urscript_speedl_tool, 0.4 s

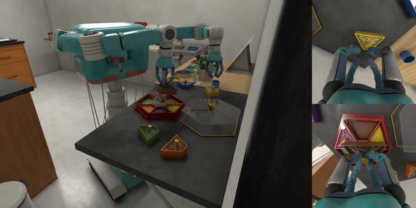R 39 298 816, -1 100 1, -19 1 -98, 6, tips 0 -10 123, 13 0 124, 0 10 123, -7 0 122. L 312 314 976, 8 99 -9, -75 12 65, 28, tips 0 20 123, 20 0 123, 0 -21 124, -21 0 123. Base. Camera 431, 0 45 89, 100 0 0

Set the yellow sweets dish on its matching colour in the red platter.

speedl(in_tool([0.056, -0.075, 0.033, -0.01, 0.01, 0.03]), a=5) # right
rq_move(255) # right
set_thumb([0.000, 0.000, 0.000]) # right
set_index([0.000, 0.000, 0.000]) # right
set_middle([0.000, 0.000, -0.002]) # right
set_ring([0.000, 0.000, 0.000]) # right
speedl(in_tool([-0.023, -0.003, 0.082, -0.27, -0.01, -0.08]), a=5) # left
rq_move(199) # left
set_thumb([0.000, 0.000, 0.000]) # left
set_index([0.000, 0.000, 0.000]) # left
set_middle([0.000, 0.000, 0.000]) # left
set_ring([0.000, 0.000, 0.000]) # left
set_base([0.000, 0.000, 0.000])
